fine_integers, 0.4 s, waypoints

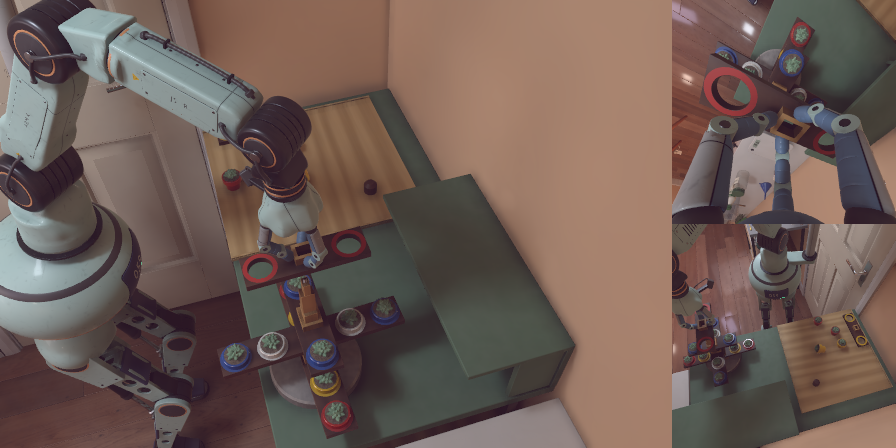R 451 -274 340, 4 2 -100, 98 20 5, 25, tips 0 -16 144, 21 9 146, -20 9 146. Base. Camera 473 -900 1130, 4 65 -76, 99 -11 -4
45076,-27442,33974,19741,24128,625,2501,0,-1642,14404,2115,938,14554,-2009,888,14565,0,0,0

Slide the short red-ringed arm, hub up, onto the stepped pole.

44571,-29849,34737,19736,24074,540,898,0,-1055,14036,217,348,13642,-112,276,13664,-1,1,0
